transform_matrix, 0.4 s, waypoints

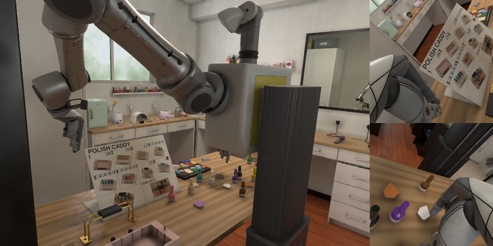R 360 -346 128, -1 2 -100, -82 57 2, 33, tips 13 17 134, 16 85 136, 7 47 80, -11 43 71. L 405 452 330, 2 -2 -100, -75 66 -3, 0, tips 17 -41 133, 20 -54 135, 7 -47 74, -11 -44 65. Base. Camera -406 760 579, 69 -70 -19, -71 -71 3
right matrix: -0.569 -0.822 -0.013 0.360 -0.822 0.569 0.024 -0.346 -0.012 0.025 -1.000 0.128; gripper: 0.033; thumb: 0.013 0.017 0.134; index: 0.016 0.085 0.136; middle: 0.007 0.047 0.080; ring: -0.011 0.043 0.071
left matrix: -0.661 -0.750 0.023 0.405 -0.750 0.661 -0.016 0.452 -0.003 -0.028 -1.000 0.330; gripper: 0.000; thumb: 0.017 -0.041 0.133; index: 0.020 -0.054 0.135; middle: 0.007 -0.047 0.074; ring: -0.011 -0.044 0.065
base: 0.000 0.000 0.000

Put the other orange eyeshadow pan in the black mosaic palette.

right matrix: -0.062 -0.998 -0.025 0.308 -0.998 0.062 0.000 -0.357 0.002 0.025 -1.000 0.127; thumb: 0.013 0.016 0.134; middle: 0.007 0.047 0.081
left matrix: -0.661 -0.750 0.023 0.405 -0.750 0.661 -0.017 0.452 -0.002 -0.028 -1.000 0.330; thumb: 0.018 -0.045 0.133; index: 0.019 -0.056 0.135
